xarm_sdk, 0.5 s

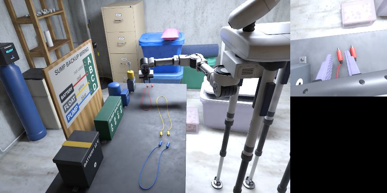R 685 -479 51, -2 -47 -88, -100 4 0, 30. Base. Camera 618 986 776, 5 -86 -51, -100 -2 -7
arm.set_servo_cartesian([685.4, -478.5, 50.5, 180.0, -28.0, -92.1])
arm.set_gripper_position(232)
base.move(0.0, 0.0, 0.0)

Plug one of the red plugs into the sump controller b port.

arm.set_servo_cartesian([686.2, -479.4, 35.7, 180.0, -28.0, -92.5])
base.move(-0.1, 0.1, 0.0)
